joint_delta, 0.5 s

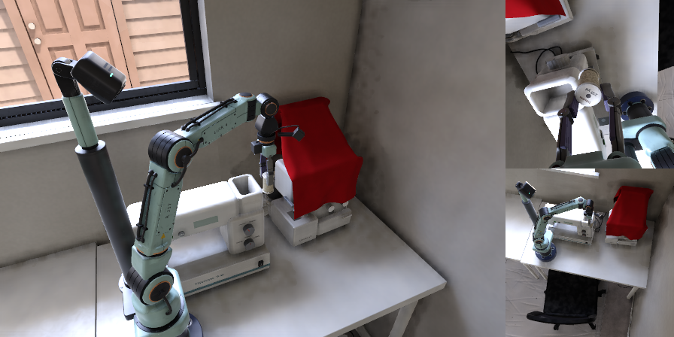R joints -22 16 9 80 29 84 1, 339 154 366, 0 -1 -100, 1 -100 1, 30. Camera 52 -485 860, 30 77 -56, 93 -37 -2

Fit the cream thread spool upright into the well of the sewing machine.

R369521518475561499587489
